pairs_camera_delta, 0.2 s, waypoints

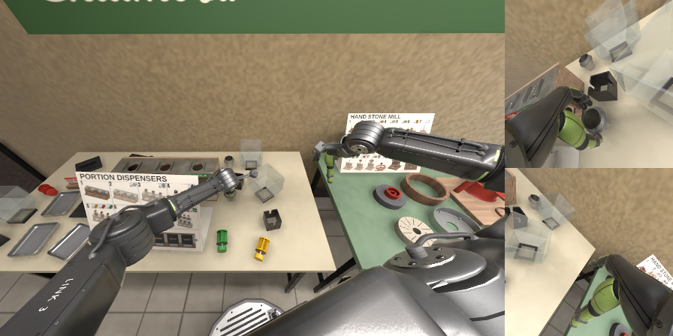R 257 2 618, 6 74 68, -14 -66 73, 96, tips 15 -12 123, 23 106 124, 6 106 125, -10 40 67, -22 39 60. L -105 105 765, 0 71 70, 34 66 -67, 59, tips 15 -10 125, 24 -84 125, 6 -84 126, -10 -40 66, -22 -39 60. Base. Head -21 45. Camera 676, 0 -71 -71

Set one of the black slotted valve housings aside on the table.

R: position x=-17 y=+35 z=+17 rotation rx=+0.4 ry=-0.3 rz=+0.1 thumb thumb_x=+0 thumb_y=+0 thumb_z=+0 index index_x=-1 index_y=+0 index_z=+0 middle middle_x=+0 middle_y=+0 middle_z=+0 ring ring_x=+0 ring_y=+0 ring_z=+0 little little_x=+0 little_y=+0 little_z=+0 | L: position x=+0 y=+0 z=+0 rotation rx=-0.1 ry=+0.1 rz=+0.1 grip=-1 thumb thumb_x=+0 thumb_y=+0 thumb_z=+0 index index_x=+0 index_y=-1 index_z=+0 middle middle_x=+0 middle_y=+0 middle_z=+0 ring ring_x=+0 ring_y=+0 ring_z=-1 little little_x=+0 little_y=+0 little_z=+0 | base forward=+0 left=+0 turn_left=+0.0
